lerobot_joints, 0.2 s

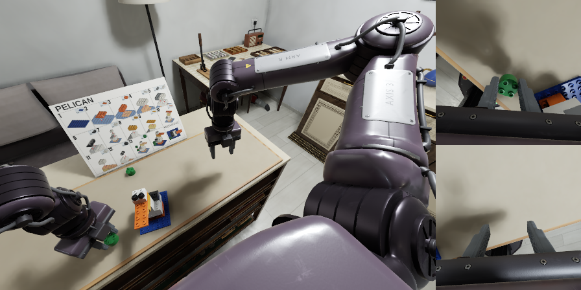R joints 133 54 -135 117 -72 18 -18, 426 -271 130, 0 0 -100, -27 -96 0, 59. L joints 117 37 -125 122 -63 9 33, 391 148 66, 0 0 -100, 68 -74 0, 30. Torso joints 710. Base. Camera 120 -44 581, 56 -38 -73, -56 -83 0
{"right_j1.pos": 133.2, "right_j2.pos": 54.0, "right_j3.pos": -134.8, "right_j4.pos": 117.3, "right_j5.pos": -72.2, "right_j6.pos": 17.5, "right_j7.pos": -18.2, "right_grip.pos": 54, "left_j1.pos": 116.7, "left_j2.pos": 37.0, "left_j3.pos": -125.2, "left_j4.pos": 122.1, "left_j5.pos": -63.5, "left_j6.pos": 8.6, "left_j7.pos": 33.0, "left_grip.pos": 28, "t1.pos": 709.8, "forward.pos": 0.0, "left.pos": 0.0, "turn_left.pos": 0.0}

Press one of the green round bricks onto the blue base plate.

{"right_j1.pos": 133.2, "right_j2.pos": 54.0, "right_j3.pos": -134.7, "right_j4.pos": 117.2, "right_j5.pos": -72.2, "right_j6.pos": 17.6, "right_j7.pos": -18.3, "right_grip.pos": 54, "left_j1.pos": 116.5, "left_j2.pos": 29.8, "left_j3.pos": -126.6, "left_j4.pos": 110.2, "left_j5.pos": -61.1, "left_j6.pos": 13.7, "left_j7.pos": 17.5, "left_grip.pos": 0, "t1.pos": 709.4, "forward.pos": -0.1, "left.pos": 0.1, "turn_left.pos": 0.0}
